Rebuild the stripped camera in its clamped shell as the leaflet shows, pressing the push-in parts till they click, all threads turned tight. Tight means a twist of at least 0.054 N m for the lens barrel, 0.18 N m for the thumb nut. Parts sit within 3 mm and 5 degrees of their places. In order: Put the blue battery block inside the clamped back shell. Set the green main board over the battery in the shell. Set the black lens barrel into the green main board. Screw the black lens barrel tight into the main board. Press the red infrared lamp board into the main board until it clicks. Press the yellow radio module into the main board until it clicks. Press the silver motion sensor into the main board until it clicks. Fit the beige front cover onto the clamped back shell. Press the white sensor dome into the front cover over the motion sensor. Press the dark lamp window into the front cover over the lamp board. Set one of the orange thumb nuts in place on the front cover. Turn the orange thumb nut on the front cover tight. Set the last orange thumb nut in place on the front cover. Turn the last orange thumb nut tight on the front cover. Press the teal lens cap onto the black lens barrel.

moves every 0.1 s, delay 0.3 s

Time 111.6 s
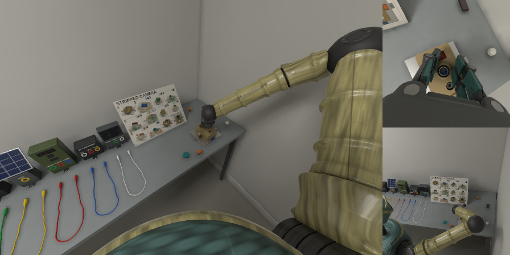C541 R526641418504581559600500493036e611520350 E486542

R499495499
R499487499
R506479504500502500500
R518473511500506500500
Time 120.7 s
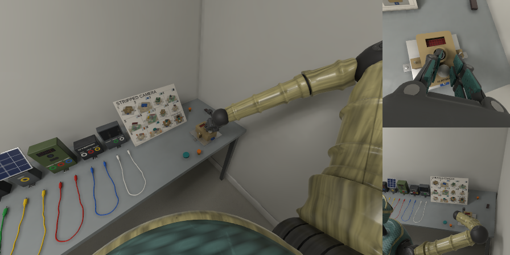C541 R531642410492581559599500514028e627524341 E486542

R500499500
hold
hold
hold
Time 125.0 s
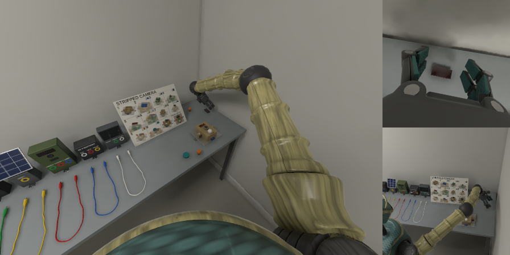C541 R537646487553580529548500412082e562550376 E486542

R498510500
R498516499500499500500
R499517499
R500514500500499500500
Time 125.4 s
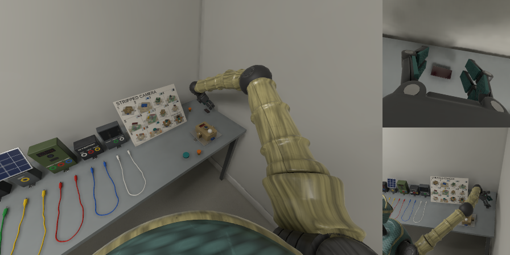C541 R537647487553580529548500412082e562550376 E486542

R499508500
R499503499
hold
hold
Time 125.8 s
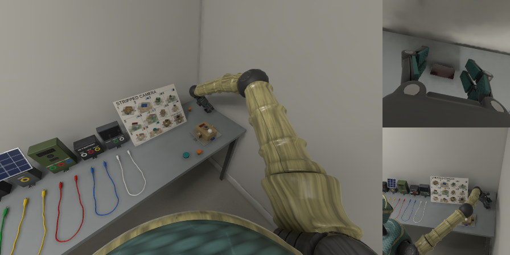C541 R537654487553580530549500413082e561554376 E486542

hold
R500499500500500500464
R500498500
R500491500
R499481500
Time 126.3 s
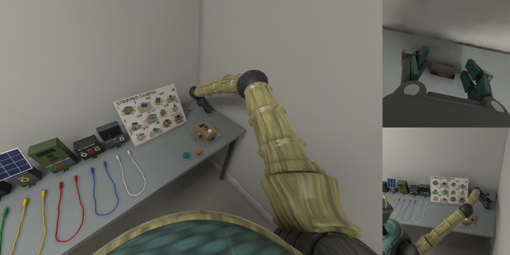C541 R537654487553580530549500413082e561555376 E486542

R499465499
R499455496500498500500
R497461489500491500500
R494475480499485500500
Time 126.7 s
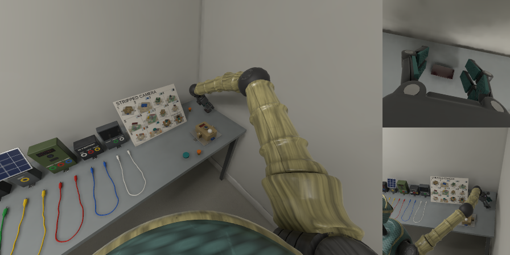C541 R537650487552580530550500413082e562552376 E486542

R493487477499482500500
R493494476500481500500
R493498476500482500500
R493498476500482501500
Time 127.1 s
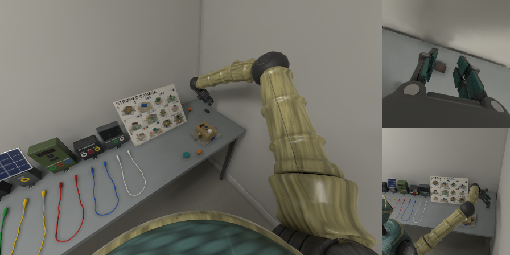C541 R535634481547580538563500422046e570538372 E486542

R492498476499481501500
R493498476499481500500
R493498476500481500500
R492498476500481500500
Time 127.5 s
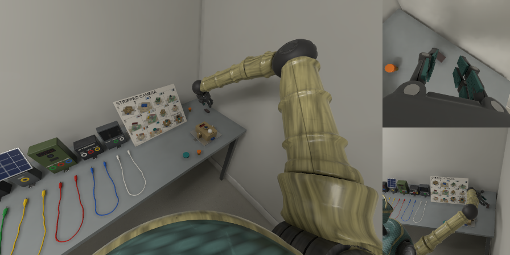C541 R532633470534580550583500444046e583529366 E486542

R493498476499481500500
R493498476499482500500
R493498476500482501500
R492497476500481501500
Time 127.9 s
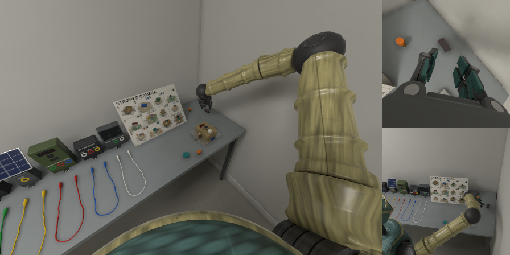C541 R529632460518579558595500470046e594524360 E486542

R493498476499481500500
R493498476500481500500
R492498475500481500500
R493498475499481500500
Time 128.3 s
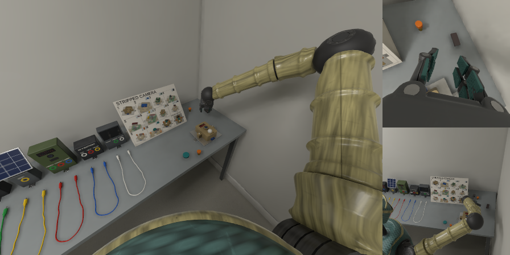C541 R526631449501580560600500499046e605522354 E486542

R493498475499481500500
R492498476500481500500
R493498476500481500500
R493499476499482500500
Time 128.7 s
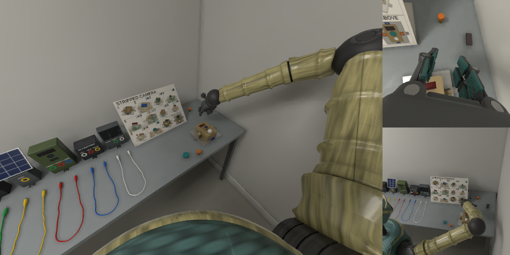C541 R522631438484580558596500528046e615521348 E486542

R494504480499485501500
R496511486500490500500
R498514493500494500500
R499514498
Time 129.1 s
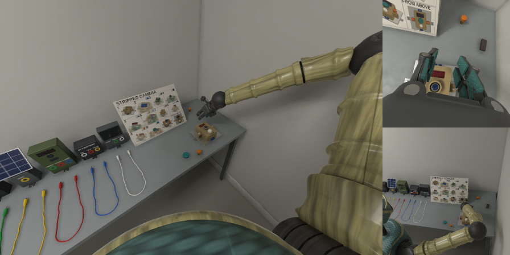C541 R519630428468580551585500553046e621519342 E486542

R499512500
R499509500
R500504500
hold
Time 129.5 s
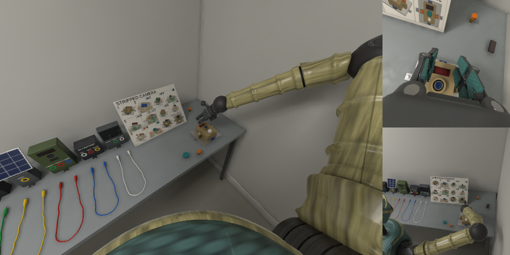C541 R519636425464580549581500559046e623522343 E486542

hold
hold
R499492500
R500483502500502500536
